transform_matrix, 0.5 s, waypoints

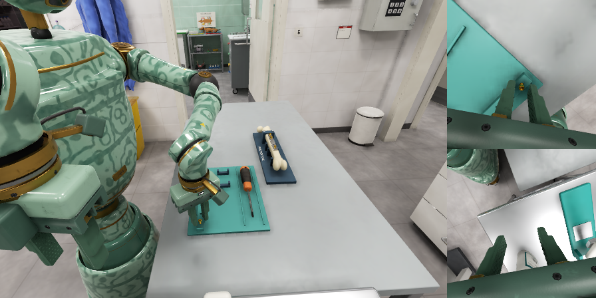R 410 -322 1101, 0 -1 -100, 98 21 0, 51. L 447 -69 884, -1 0 -100, -64 -77 0, 21. Base. Camera 634 -413 1345, -26 80 -54, 95 29 -3
right matrix: -0.211 0.977 -0.003 0.410 0.977 0.211 -0.006 -0.322 -0.005 -0.004 -1.000 1.101; gripper: 0.051
left matrix: 0.770 -0.638 -0.007 0.447 -0.638 -0.770 0.005 -0.069 -0.008 0.001 -1.000 0.884; gripper: 0.021
base: 0.000 0.000 0.000

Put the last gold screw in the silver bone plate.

left matrix: 0.764 -0.645 -0.008 0.447 -0.645 -0.764 0.005 -0.069 -0.009 0.001 -1.000 0.883; gripper: 0.006
